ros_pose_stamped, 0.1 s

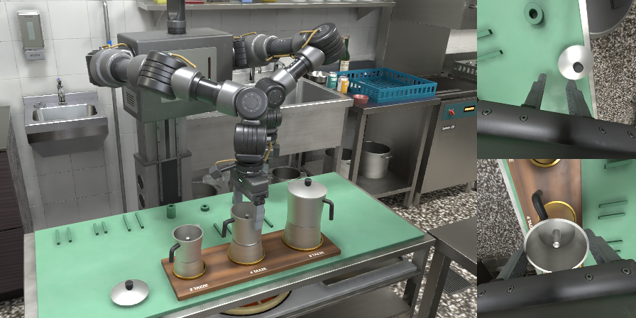R 653 -117 151, 0 0 -100, -100 9 0, 87. L 403 128 89, 0 -1 -100, -79 61 0, 34. Base. Camera 1397 -663 727, -75 52 -41, 56 83 3
right_pose: {position: {x: 0.6534, y: -0.1166, z: 0.1509}, orientation: {x: -0.676, y: 0.737, z: 0.000, w: 0.001}}
right_gripper: {position: 0.0866}
left_pose: {position: {x: 0.4033, y: 0.1279, z: 0.0890}, orientation: {x: 0.440, y: -0.898, z: 0.003, w: 0.001}}
left_gripper: {position: 0.0337}
base: {forward: 0.0000, left: 0.0000, turn_left: 0.000}

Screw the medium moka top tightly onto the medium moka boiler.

right_pose: {position: {x: 0.6533, y: -0.1185, z: 0.1470}, orientation: {x: -0.451, y: 0.893, z: 0.000, w: 0.001}}
right_gripper: {position: 0.0762}
left_pose: {position: {x: 0.4042, y: 0.1274, z: 0.0891}, orientation: {x: 0.440, y: -0.898, z: 0.002, w: 0.002}}
